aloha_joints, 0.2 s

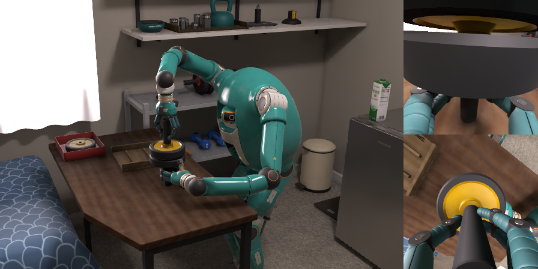R joints 142 16 -107 58 -45 79 115, 499 127 232, -1 0 -100, -58 81 1, 22, tips 0 -20 144, 12 18 145, -12 20 146. L joints 36 39 -8 85 -58 72 -172, 497 134 73, 9 -99 -9, -100 -9 1, 25, tips 0 21 144, 12 -21 147, -12 -22 147. Torso joints 424. Base. Camera 1175 1773 893, -43 -84 -35, -89 45 1
[0.635, 0.681, -0.143, 1.486, -1.014, 1.248, -3.007, 0.20, 0.000, 0.021, 0.144, 0.012, -0.021, 0.147, -0.012, -0.022, 0.147, 2.487, 0.271, -1.876, 1.007, -0.787, 1.386, 2.010, 0.17, 0.000, -0.020, 0.144, 0.012, 0.018, 0.145, -0.012, 0.020, 0.146, 0.424, 0.000, 0.000, 0.000]

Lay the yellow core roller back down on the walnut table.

[0.629, 0.681, -0.141, 1.494, -1.017, 1.238, -3.004, 0.08, 0.000, 0.002, 0.137, 0.012, -0.001, 0.138, -0.012, -0.003, 0.139, 2.486, 0.272, -1.878, 1.010, -0.787, 1.383, 2.019, 0.05, 0.000, 0.001, 0.135, 0.012, 0.002, 0.139, -0.012, 0.001, 0.139, 0.424, 0.000, 0.000, 0.000]
